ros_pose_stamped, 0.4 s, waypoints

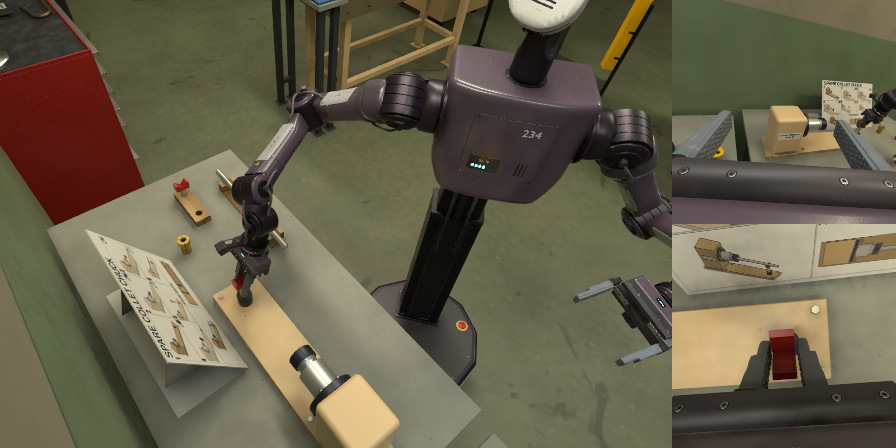R 338 -542 932, 28 -22 -93, -61 -79 0, 27. L 438 198 1238, 53 -84 -11, -83 -54 10, 110. Base. Camera 905 -209 1928, -63 -11 -77, -23 97 5
right_pose: {position: {x: 0.3380, y: -0.5419, z: 0.9318}, orientation: {x: 0.931, y: -0.318, z: 0.171, w: 0.058}}
right_gripper: {position: 0.0270}
left_pose: {position: {x: 0.4379, y: 0.1980, z: 1.2377}, orientation: {x: 0.672, y: -0.325, z: 0.565, w: 0.351}}
left_gripper: {position: 0.1100}
base: {forward: 0.0000, left: 0.0000, turn_left: 0.000}

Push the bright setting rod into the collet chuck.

right_pose: {position: {x: 0.3379, y: -0.5417, z: 0.9323}, orientation: {x: 0.931, y: -0.318, z: 0.171, w: 0.057}}
right_gripper: {position: 0.0449}
left_pose: {position: {x: 0.4382, y: 0.1977, z: 1.2378}, orientation: {x: 0.672, y: -0.325, z: 0.565, w: 0.351}}
